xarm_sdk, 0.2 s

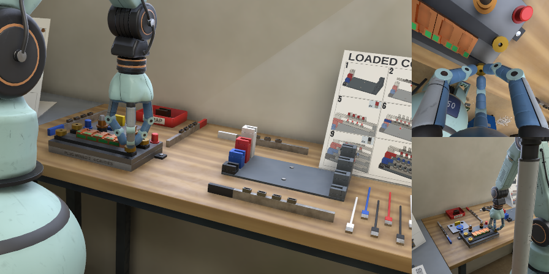R 324 -23 61, 0 0 -100, 2 -100 0, 13, tips 0 -15 145, 13 6 145, -12 9 145. Base. Camera -483 -500 381, 89 34 -31, 37 -92 7
arm.set_servo_cartesian([324.4, -22.7, 61.3, 180.0, -0.2, 1.1])
arm.set_gripper_position(81)
arm.move_thumb(0.0, -14.8, 145.2)
arm.move_index(13.2, 6.3, 145.4)
arm.move_middle(-12.0, 8.6, 144.8)
base.move(0.0, 0.0, 0.0)

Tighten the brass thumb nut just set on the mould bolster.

arm.set_servo_cartesian([324.0, 0.8, 70.4, 179.9, -0.5, 17.4])
arm.set_gripper_position(154)
arm.move_thumb(0.0, -21.3, 146.0)
arm.move_index(19.8, 7.6, 146.3)
arm.move_middle(-17.2, 12.9, 145.6)
base.move(-0.1, 0.0, 0.0)
